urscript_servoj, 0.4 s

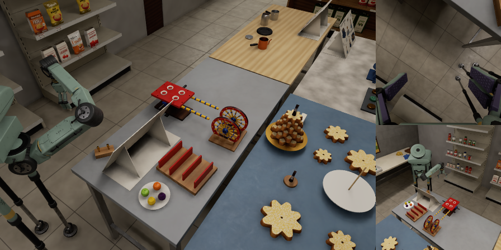R joints -16 113 -64 111 -67 104 136, 328 403 187, 10 9 -99, -3 -99 -10, 120. Torso joints 616. Base. Camera 947 -779 1140, 2 71 -70, 100 -2 0
servoj([-0.2717, 1.9709, -1.1187, 1.9436, -1.1623, 1.8115, 2.3773])
rq_move(0)
set_torso([0.616])
set_base([0.000, 0.000, 0.0000])

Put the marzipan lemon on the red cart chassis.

servoj([-0.2709, 1.9720, -1.1173, 1.9453, -1.1615, 1.8120, 2.3787])
set_base([0.004, 0.059, -0.0777])
